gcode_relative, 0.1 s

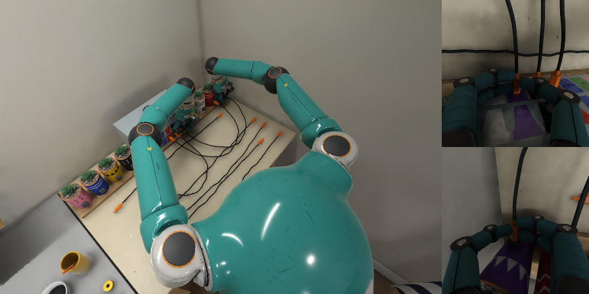R 700 -285 47, 9 -33 -94, -32 88 -34, 4, tips 0 -12 130, 12 8 131, -12 10 131. L 604 9 46, -1 20 -98, -28 94 20, 5, tips 0 13 131, 12 -8 131, -12 -10 132. Base. Camera -29 191 786, 51 -30 -81, -53 -85 -2

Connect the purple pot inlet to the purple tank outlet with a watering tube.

T1 G91 G1 X0.0 Y0.0 Z0.0 A0.0 B0.0 C0.0 S8.0
T1 M100 (thumb) 0.0 -9.5 3.5
T1 M100 (index) 0.0 10.0 2.5
T1 M100 (middle) 0.0 9.0 2.5
T2 G91 G1 X-0.1 Y-0.3 Z0.0 A0.0 B0.0 C0.0 S7.4
T2 M100 (thumb) 0.0 10.0 4.0
T2 M100 (index) 0.0 -10.0 3.0
T2 M100 (middle) 0.0 -9.6 3.0
